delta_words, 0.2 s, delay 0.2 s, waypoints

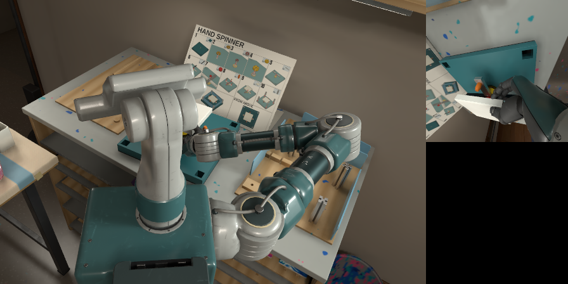R 2 729 826, -24 3 97, -9 100 -5, 12, tips 14 33 124, 25 59 124, 6 61 125, -10 43 56, -22 42 51. Base. Camera 1708, 6 68 73, 100 -9 0

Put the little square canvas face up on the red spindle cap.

R right 1 down 10 tipaway 0 close 12t506528489i498488495m499487494r500500500l501500500 B500501500
